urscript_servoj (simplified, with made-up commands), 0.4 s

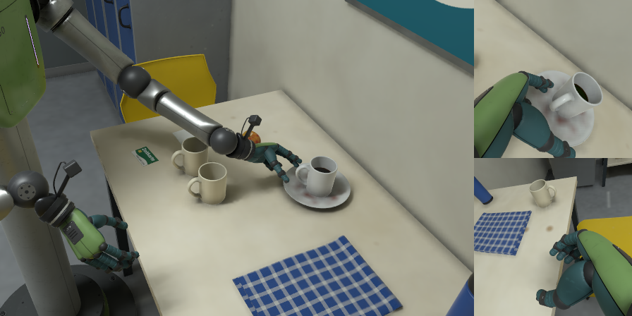R joints -22 46 -5 138 6 -65 122, 424 -278 918, 57 52 -64, 50 -83 -24, 60, tips 15 9 124, 21 84 125, 4 84 125, -12 85 122, -28 87 109. L joints 43 5 -47 52 156 53 -23, 774 115 832, 81 -34 -48, -27 -94 21, 96, tips 15 12 123, 24 -106 124, 6 -106 125, -10 -40 66, -21 -39 60. Camera 690 -883 1671, -6 77 -63, 99 11 5
right: servoj([-0.3756, 0.8063, -0.0871, 2.4101, 0.1046, -1.1356, 2.1327])
right: rq_move(96)
right: set_thumb([0.015, 0.009, 0.124])
right: set_index([0.021, 0.084, 0.125])
right: set_middle([0.004, 0.084, 0.125])
right: set_ring([-0.012, 0.085, 0.122])
right: set_little([-0.028, 0.087, 0.109])
left: servoj([0.7432, 0.0934, -0.8173, 0.9093, 2.7225, 0.9260, -0.4009])
left: rq_move(0)
left: set_thumb([0.015, 0.012, 0.123])
left: set_index([0.024, -0.106, 0.124])
left: set_middle([0.006, -0.106, 0.125])
left: set_ring([-0.010, -0.040, 0.066])
left: set_little([-0.021, -0.039, 0.060])

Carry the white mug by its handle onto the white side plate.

right: servoj([-0.3749, 0.8060, -0.0877, 2.4100, 0.1039, -1.1367, 2.1328])
right: rq_move(95)
right: set_middle([0.004, 0.083, 0.125])
left: servoj([0.6635, 0.1978, -0.8180, 1.2753, 2.7857, 1.1413, -0.4897])
